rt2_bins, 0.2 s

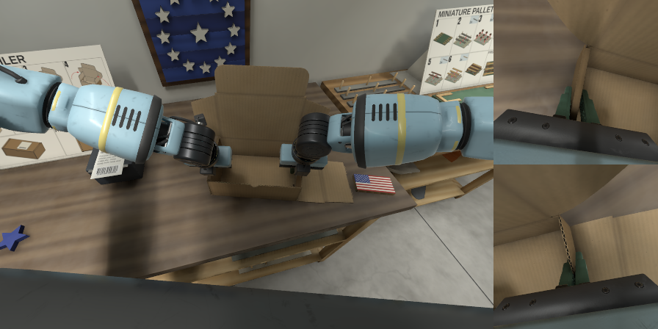R 548 -113 21, 29 -1 -96, -2 -100 0, 2. L 541 118 38, 47 -3 -88, 0 -100 3, 17. Base. Head 4 53. Camera 181 5 512, 61 4 -79, 7 -100 0

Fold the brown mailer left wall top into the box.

0 128 128 128 128 128 128 255 128 128 121 128 128 128 252 128 128 128 128 128
